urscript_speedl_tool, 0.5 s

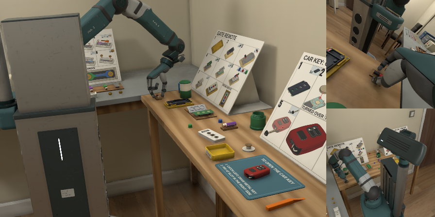R -56 492 1643, 3 97 -24, -96 -4 -28, 13, tips 15 27 124, 15 67 126, 6 44 74. Base. Camera 514, -2 32 95, 100 7 0

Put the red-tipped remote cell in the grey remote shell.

speedl(in_tool([0.000, -0.001, 0.001, 0.00, 0.00, 0.00]), a=5)
rq_move(252)
set_thumb([0.001, 0.015, 0.000])
set_index([0.002, -0.019, 0.000])
set_middle([0.000, 0.000, 0.000])
set_base([0.000, 0.000, 0.000])
